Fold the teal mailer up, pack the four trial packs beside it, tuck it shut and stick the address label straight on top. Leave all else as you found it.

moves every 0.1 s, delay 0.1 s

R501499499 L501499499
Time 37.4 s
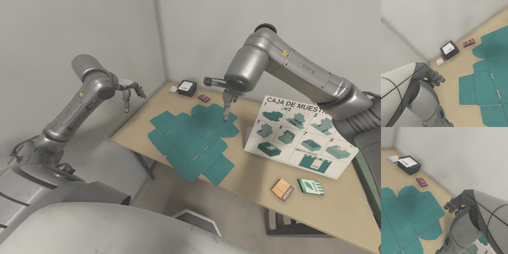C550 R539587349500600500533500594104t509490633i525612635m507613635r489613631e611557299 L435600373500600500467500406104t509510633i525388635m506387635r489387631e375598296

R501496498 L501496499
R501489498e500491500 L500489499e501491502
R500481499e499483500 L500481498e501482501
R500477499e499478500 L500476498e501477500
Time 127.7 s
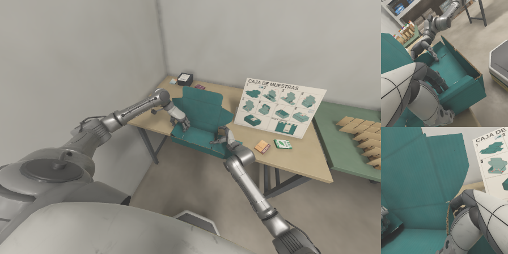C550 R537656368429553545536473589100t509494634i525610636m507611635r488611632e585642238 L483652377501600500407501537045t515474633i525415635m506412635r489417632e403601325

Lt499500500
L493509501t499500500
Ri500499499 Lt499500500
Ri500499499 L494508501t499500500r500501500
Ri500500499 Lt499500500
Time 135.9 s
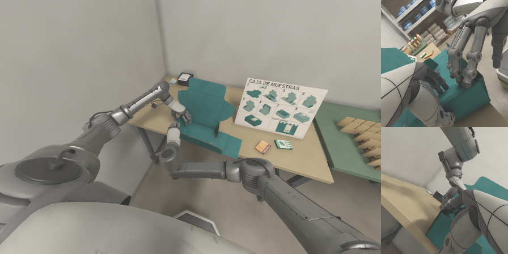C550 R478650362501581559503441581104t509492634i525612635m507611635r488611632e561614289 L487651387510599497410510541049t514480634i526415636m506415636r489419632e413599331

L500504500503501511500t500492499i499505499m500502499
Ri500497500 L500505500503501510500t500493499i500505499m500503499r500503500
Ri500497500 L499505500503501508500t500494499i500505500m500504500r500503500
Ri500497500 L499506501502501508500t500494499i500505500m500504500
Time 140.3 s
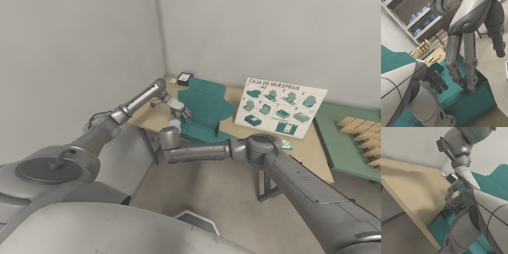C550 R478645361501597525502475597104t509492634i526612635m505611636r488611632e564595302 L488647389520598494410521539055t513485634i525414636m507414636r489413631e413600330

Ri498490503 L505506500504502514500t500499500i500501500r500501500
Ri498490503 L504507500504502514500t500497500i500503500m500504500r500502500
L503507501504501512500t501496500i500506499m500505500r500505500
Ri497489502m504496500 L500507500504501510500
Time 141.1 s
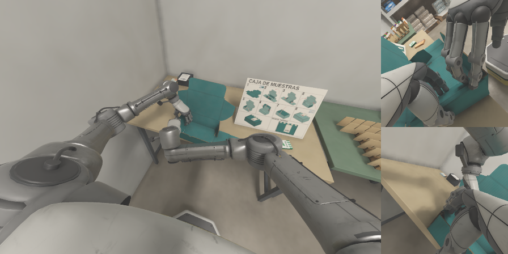C550 R478645362500597524502476597102t509492634i525611635m507609635r488611632e563595302 L488652390490599503410490543041t514477634i525421635m507419635r489423632e418596335

Ri497491501 L498506501502501508500
Ri497492501m503499500 L497508501501501509500t499498500r500502499
Ri497493501 L496509502501501509500t500498500
Ri497494501m503500500 L495510502501501510500t500498500r500501500
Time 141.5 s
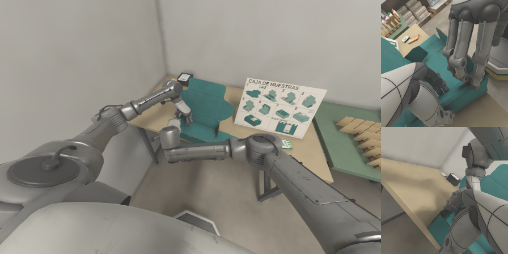C550 R478645362500597524502476597102t509492634i525611635m508609635r488611632e563595303 L487652391481598505412481544040t514476634i525421635m507419634r489424631e421595337

Ri497495500 L494511502501500510500t500498500
Ri497496500m502500500 Lt500497499
Ri497497500 L496508500501500504500t500496499
Ri496497500m501500501 Lt500496499r500501500
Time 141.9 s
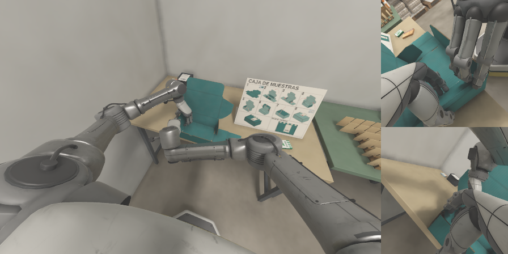C550 R478645362500597524502476597103t509492634i526612635m508610635r488611632e563595303 L487653391474596505414474544041t514477634i525421635m507419634r489424631e423594339

Ri496498500m501500501 Lt500496500
Ri496498500
Ri497499499
Ri497499499m501500500
Ri497500499
Ri497500499 L495507500
Ri497500499 L497505500500500502500
Ri497500499 L498504500500500501500
Ri498501499 L499502499
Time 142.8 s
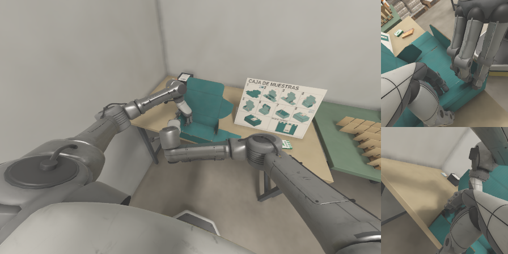C550 R478646362500597524501476597104t509492634i525614634m507611635r488611632e563595303 L487653391474596505414474544042t514478634i525421635m507419634r489424631e423594338

R502502500i498501499 L500500499
R502492500i498501498 L500500499500500501500
R502484500t500502500i499498500m501498500r500499499
R501486501499501500500i501497501m499500500r500497499
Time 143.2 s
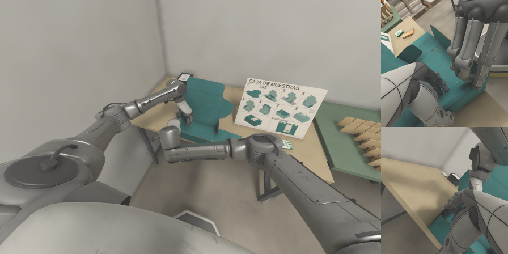C550 R478643361501597522502478597104t509492634i523614634m508610635r488611632e564593302 L488653390474597504414475544042t514478634i525421635m507419635r489425631e423594337

R501493501501501501500t500511502i502493503m499496500r500495500
R501498501t500500499i501497501m499500500r500499500 L500501499
R501500501502502501500t500502500i500494500m500496500r500497500 Lt500493499
R500500501t500500499m500495500r500496500
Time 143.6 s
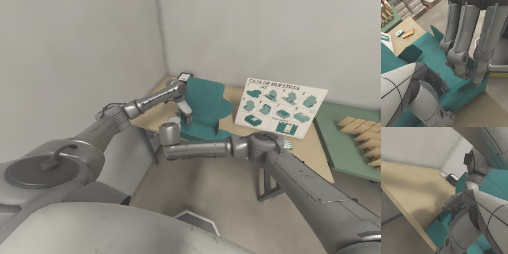C550 R478641362500597523503477597094t510498634i525608636m507608635r489608631e564593302 L488653390474596504414475544042t514478634i525421635m507419635r489425631e423594337

R500500501502501500500t501504500i500496500r500495500 Lt500491498i500503499
R501499502502501500500t501504500i500495500m500495500r500495500 Lt500490498i500504499m500503499
R501499502502501501500t501504500i500495500m500495500r500495500 Lt500490498i500505499
R501499501502501501500t501504500i500495500m500495500r500496500e499499501 Lt501487497i499507499m500506499r500502500
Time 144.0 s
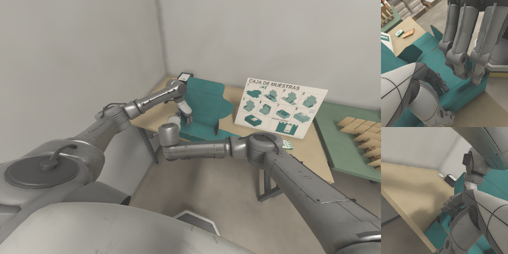C550 R478641363500597526505474597085t510501634i524602635m507602635r489602631e564594302 L488653390474596504414475544041t514477634i525421635m507419635r489425631e423594337

R501500501503502501500t501504500i500495500m500495500r500495500e498499501 Lt501486497i499508499
R501500502t500502500i500499500m500499500 Lt501484497i499508499
R500499502502501501500t500510500i500494500m500497500r500495500 Lt501483497i499508499m500506499r500503499
R500499501502501501500t500501500i500498500r500498500e498497501 Lt501482497i499509499
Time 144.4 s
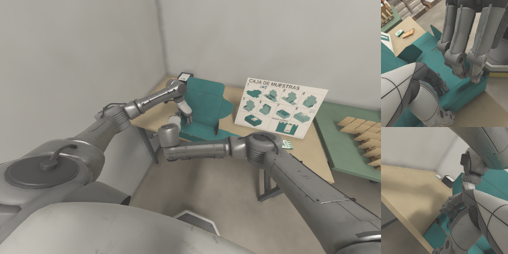C550 R478641364499596529507472596076t511505634i524597635m507597635r489596631e563593302 L487653390474596504414475544040t514477634i525422635m507420635r489426631e423594337

R501499501502501501500t501503500i500495500m500495500r500496500e499494503 Lt501481496i499510498m500507499
R501499501502501500500t500502500i500495500m500495500r500496500e498492504 Lt501480495
R501499501502501500500t501504500m500495500r500495500e497491505 Lt501480495i499510497m499507498
R500499501502501501500t501504500i500495500m500495500r500496500e496491505 Lt501480495
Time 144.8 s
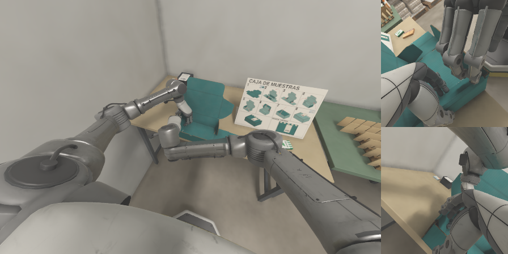C550 R478641365499595531509469595066t512510634i524591635m507592635r489591631e563590304 L487653390474596504414475544038t514476634i524423635m507421635r489427631e423594337

R500500501502501501500t501504500i500495500m500495500r500495500e497492504 Lt501480495
R501499502502501501500t501504500i500495500m500495500r500496500e497492504 Lt501480495i500509498
R501499502502501501500t501504500i500495500m500495500r500495500e497494503 Lt501480495
R501499502502502501500t501504500i500496500m500495500r500496500e497497501 Lt501480495
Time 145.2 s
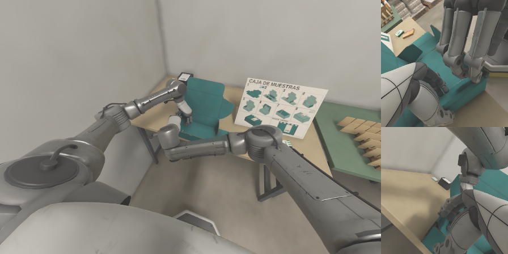C550 R478641367498594534511466593055t513515634i524585635m507586635r489586631e562587305 L487653390474596504414475544038t514476634i524423635m506421635r489427631e423594337

R500499501502502500500t501504500i500495500m500495500r500495500 Lt501480495
R501499501502501500500t501504500m500496500 Lt501480495
R501499501502501501500t501504500i501495500m500495500r500495500 Lt501480495
R501499502502501501500t501504500 Lt501480495
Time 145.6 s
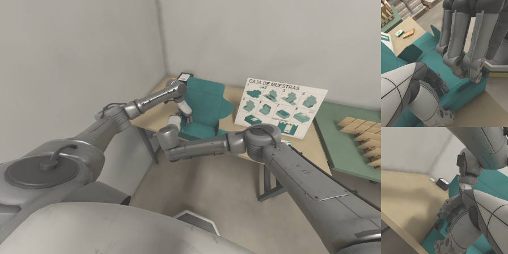C550 R479641368499593537513464592044t513519634i524580635m507580635r489581631e561588305 L488653390474597504414475544037t514476634i524423635m506421635r489427631e424594337

R500499501502501501500t501504500 Lt501480495
Rt500504500i499497500m500498500 Lt501480495
Rt501510498i499493499m500497499 Lt501480495
Rt500501500i499500500m500501500 Lt500480495
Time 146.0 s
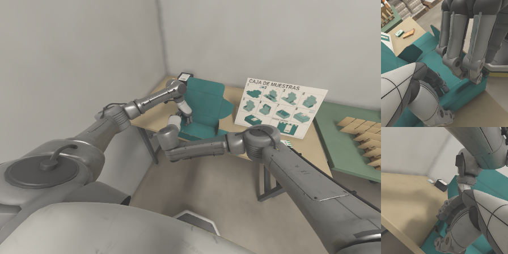C550 R478641369498592539515462591036t514524634i525576635m506576635r489577631e561588305 L488653390474596504414475544037t514476634i525424635m506421635r489427631e423594337

Ri500502500m500501500 Lt500480495
Lt500480495
Lt500480495
Lt500480495
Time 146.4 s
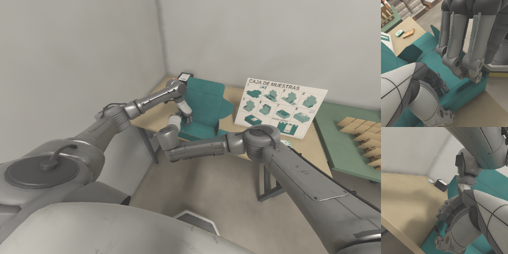C550 R478641369498592539515462591036t514525634i524576635m507577635r489577631e561588305 L488653390474596504414475544037t514476634i525424635m506421635r489427631e423594337

Lt500480495
Lt500480495
Lt500480495m500507498
Lt500480495
Lt500480495
R501501499503499500500 Lt500480495
R502505499505499500500 L500500498t500480495
R502507500507499500500 Lt500481495
R500508499507498501500 Lt500482496i499508499m500506499r500501500
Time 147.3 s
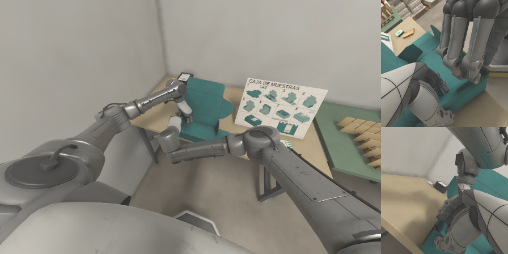C550 R479643369498590544514456589036t514525634i524576635m506577635r489577631e561590304 L487653390474596504414475544037t514476634i525424635m506421635r489427631e423594337

R500506499507498501500 L500498498500499496500t500492498i500504499m500503499
R501504499506498500500 L500495498499497490500t500501500i500499500m500499500r500499500
R501504499505498500500 L499493498498496487500
R501504499504498501500i501499500 L499491498498496486500i500498500m500498500
